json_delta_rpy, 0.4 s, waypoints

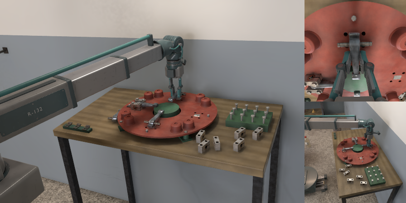R 867 -245 891, 0 0 -100, 0 -100 0, 19. Camera -374 -805 1468, 80 44 -41, 44 -89 -9

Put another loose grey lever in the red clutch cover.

{"arm": {"position": {"x": -0.1, "y": 0.0, "z": -7.7}, "rotation": {"roll": 0.0, "pitch": -0.1, "yaw": 0.0}, "grip": 0.10}}
